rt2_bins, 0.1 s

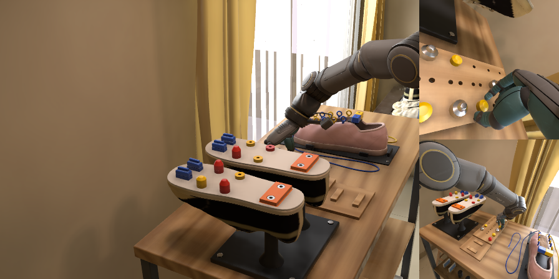R 599 -141 31, 0 0 -100, 70 71 0, 15, tips 13 20 104, 13 59 105, 5 36 63. Base. Camera 142 851 612, 50 -76 -42, -85 -53 -6

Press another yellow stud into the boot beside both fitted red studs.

0 128 128 128 128 128 128 209 128 128 128 128 126 128 128 128 128 128 128 128
